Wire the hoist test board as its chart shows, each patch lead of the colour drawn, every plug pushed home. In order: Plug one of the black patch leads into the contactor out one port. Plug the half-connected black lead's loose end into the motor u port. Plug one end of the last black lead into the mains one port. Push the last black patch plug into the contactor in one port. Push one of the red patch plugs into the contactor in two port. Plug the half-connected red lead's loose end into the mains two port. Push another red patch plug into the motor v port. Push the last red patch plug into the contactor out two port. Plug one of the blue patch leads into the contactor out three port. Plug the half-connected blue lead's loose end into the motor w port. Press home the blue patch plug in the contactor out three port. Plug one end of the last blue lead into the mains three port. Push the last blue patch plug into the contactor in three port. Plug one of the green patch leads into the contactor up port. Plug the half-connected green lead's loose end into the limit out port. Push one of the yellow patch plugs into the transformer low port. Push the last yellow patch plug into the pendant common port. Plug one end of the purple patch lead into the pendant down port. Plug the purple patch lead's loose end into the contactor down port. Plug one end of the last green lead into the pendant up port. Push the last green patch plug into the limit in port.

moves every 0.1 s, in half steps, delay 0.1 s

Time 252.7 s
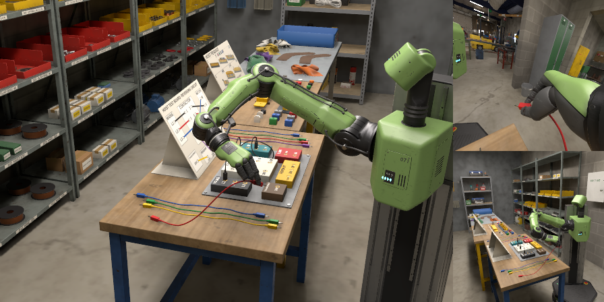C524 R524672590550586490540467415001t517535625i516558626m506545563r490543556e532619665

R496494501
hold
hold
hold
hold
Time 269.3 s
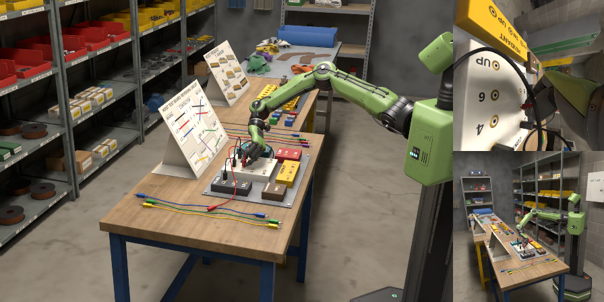C524 R522708700444577469545498411000t509537623i516558625m506545563r490544556e597636743

Rt511530486i506468483
hold
hold
R493508505
R490502507
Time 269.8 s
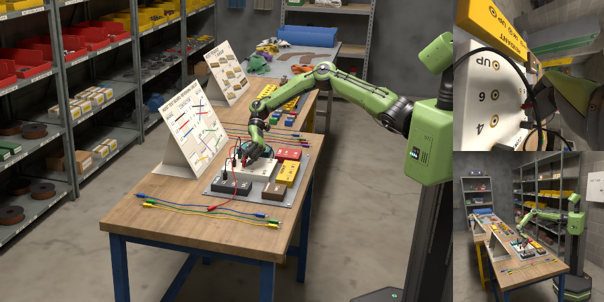C524 R522708700444577469545497411000t509537623i517558626m506545563r490544556e597636743

R490504507501502502500
R493510505501504502500
R497516507
R499520508502504499500
R496520505502504499500
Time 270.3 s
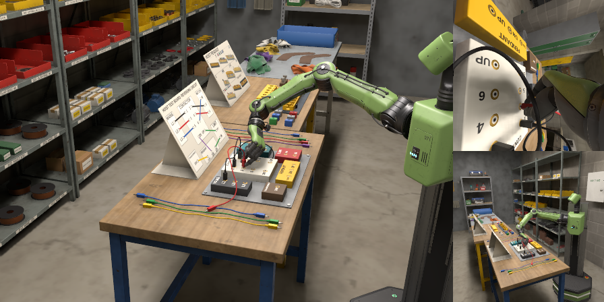C524 R521708700444577470544497410000t510537623i517558626m506545563r490544556e597637743

R494520502502506499500
Rt509530486
R495516506
R497512507
hold
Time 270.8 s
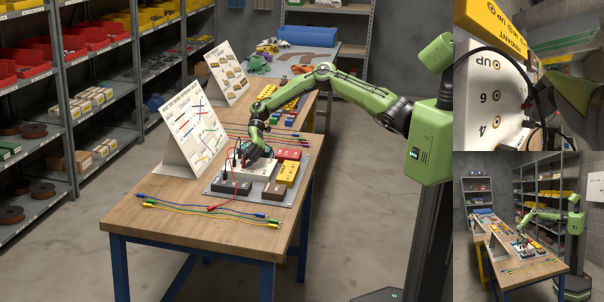C524 R521710700443577471543497410000t510537623i517558626m506545563r490544556e597637743

hold
R496506505500500500500
R495500503t507523491i504475489
R495500503t502508497i501491497
R495500503501500502500t499499500i500501500
Rt499498500i500502500
Rt500497500i500502500
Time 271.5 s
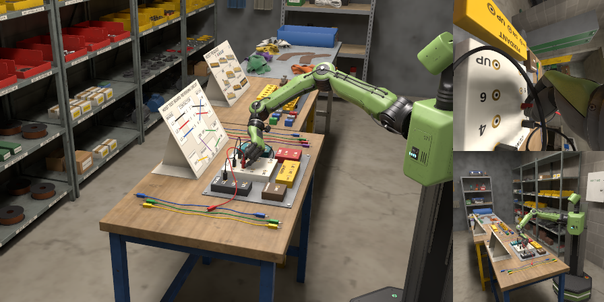C524 R521709700444577470543496410002t510536623i516560626m506545563r490544556e597637743

Rt500496500i500503500
Rt502493500i499506499m500501503r500498504
Rt504494501m500499504r500497506
Rm500499508r500497507
Rt503498501i499500500m500500505r500499506
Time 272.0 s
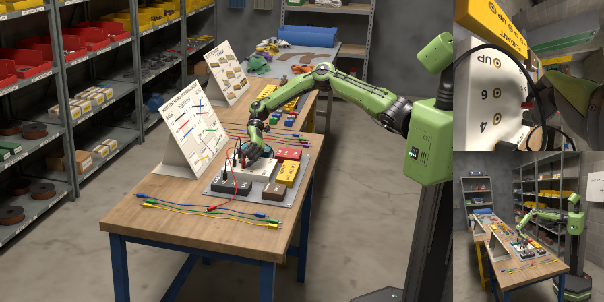C524 R521709701443577470543497410012t512529624i516567625m506544566r490541560e597637743

R502498499m500501504
R503494500500498497500m500500502
R504490502501498492500t501500500m500500502r500500501
R507484503501498487500i500499500m500500502r500500501
R508480504501496484500m500500502
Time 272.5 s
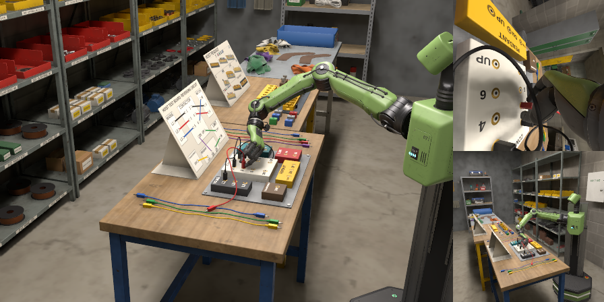C524 R521708701447579470544496410013t515527625i515567625m507544572r490540565e596635742

R510474507503494483500
R512472506502494482500m500500502
R513468508502496482500
R513466508502496482500
R516464508502494482500
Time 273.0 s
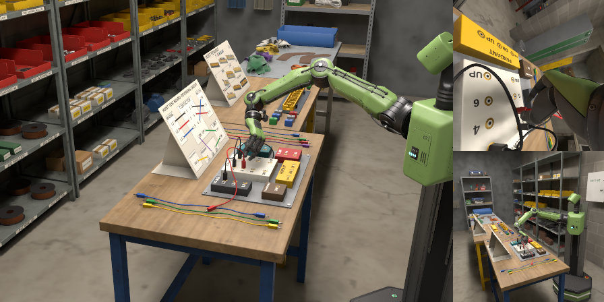C524 R524701703461587469547490412013t515528625i515567625m507544574r490540566e593631738

R516464508502494482500
R517464510502496482500
R517464510502496482500
R519462509502496482500
R517462507502496482500
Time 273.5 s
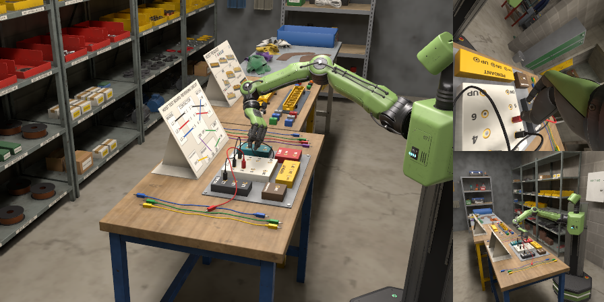C524 R529692705477592469548483414013t515528625i515566625m507544574r490540566e592627735

R517460507503496483500
R517462507503496483500
R516462501502500486500
R510464493499504488500
R505466477497510492500
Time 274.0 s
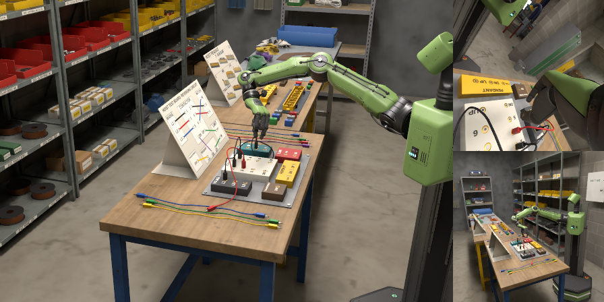C524 R534682707491595470547478414013t515528625i515566625m507544574r490540566e592624733

R499470461495516496500
R496472449493520500500
R495472442491522501500
R495474442490522503500
R497476448490520503500
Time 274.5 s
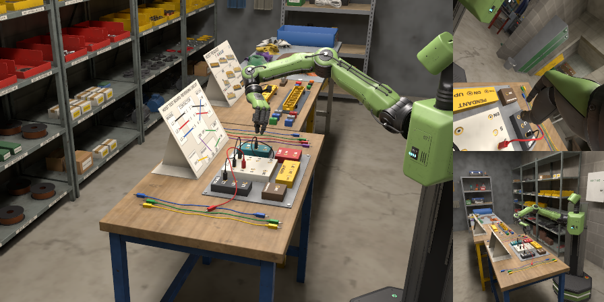C524 R533674695488594467532472410013t515528625i515566625m507544574r490540566e597620737

R498480460491514501500
R499486471494510502500
R498492484496506501500
hold
R500500500498500501500
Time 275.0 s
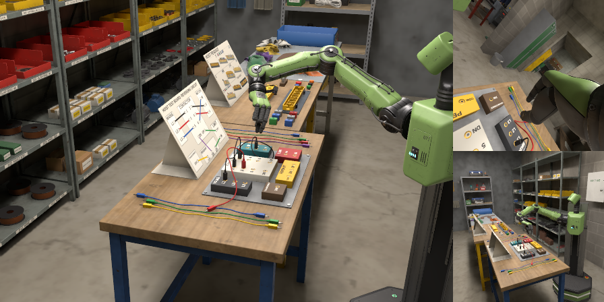C524 R532670687484592463523467408013t515527625i515566625m507544574r490540566e600620739

hold
B500500501
B497500507
B492500520
R502498499 B486500537
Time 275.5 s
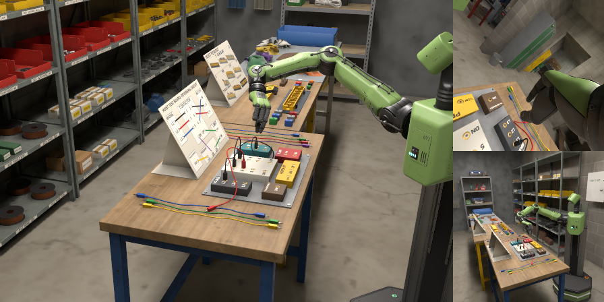C524 R533670686484591463524467409013t515527625i515566625m507544574r490540566e600620739

R503498498 B481499555
R502500496 B477498568
R502500496 B474498578
R501500497 B471497585
B469497589
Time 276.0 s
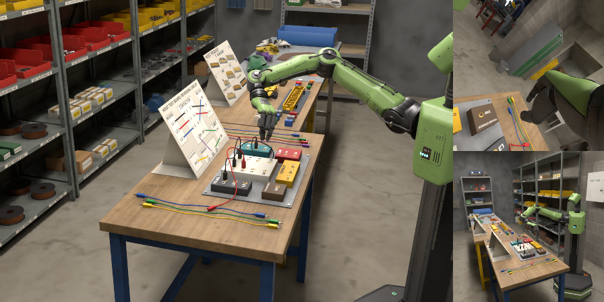C524 R538670663491591460540467415013t515527625i515566625m507544574r490540566e594620725

B469496589
B471496584
B473496576
B476497564
B481497550
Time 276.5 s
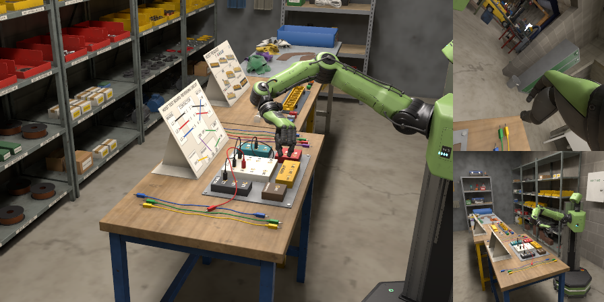C524 R553670629502591459562467429013t515528625i515566625m507544574r490540566e589620706

B487498535
R498500500 B492498519
R496500500
hold
hold
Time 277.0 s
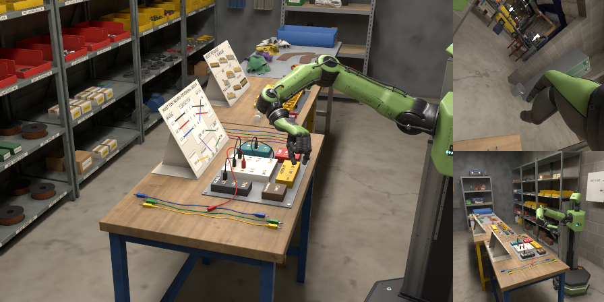C524 R559670620506591460569467435013t515527625i515566625m507544574r490540566e589620700

R500500500
hold
hold
hold
hold
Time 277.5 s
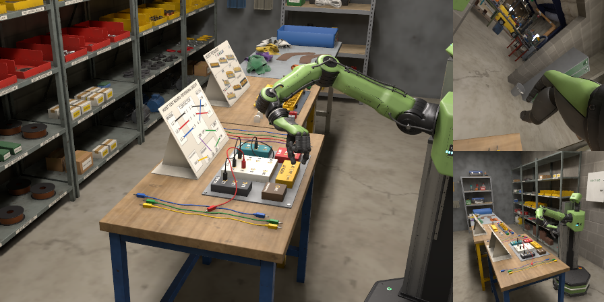C524 R559670621506591460568467435013t515527625i515566625m507544574r490540566e589620701

R494502498498506498500 B500500500
R488506497496514494500
R480510497494520492500
R474514496491524491500
R470516494491528491500
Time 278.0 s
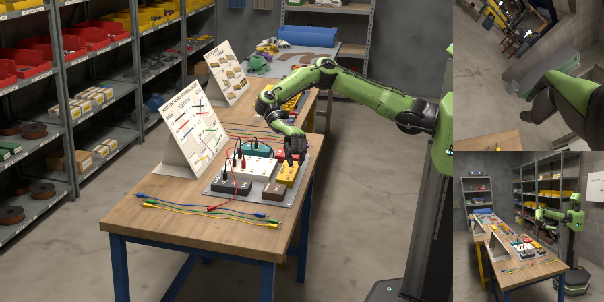C524 R555672620505589455557461428013t515527625i515566625m507544574r490540566e588625704

R469518492489530489500
R467518492489530489500
R467518492487530489500
R467516490487530487500
R467518490487530487500
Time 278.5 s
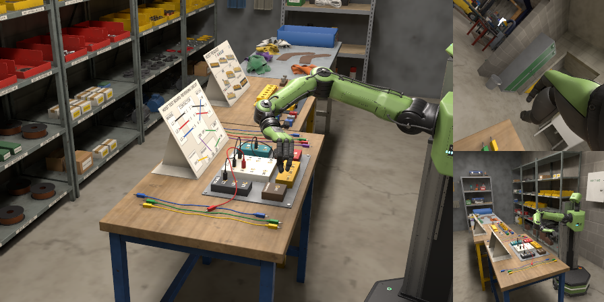C524 R547676617501584445531448421013t515527625i515566625m507544574r490540566e587635710

R467518490487530487500
R469518490485530487500
R469516490485530487500
R469516490487530487500
R471516490487530487500
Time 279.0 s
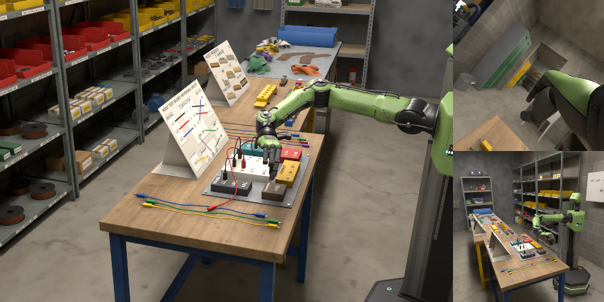C524 R538680615494577436502436423013t515527625i515566625m507544574r490540566e587646714

R473518490485530487500
R473518490485530487500
R475516490485530487500
R475516490485530487500
R477516491485528485500
